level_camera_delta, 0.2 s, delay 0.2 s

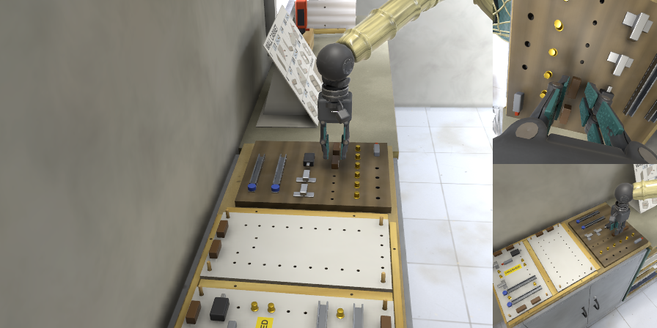R 166 694 1186, 0 100 0, -98 0 18, 31. Base. Camera 777, -4 52 85, 100 9 0

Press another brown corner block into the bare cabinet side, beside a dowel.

R501504502500500500500 B500500500
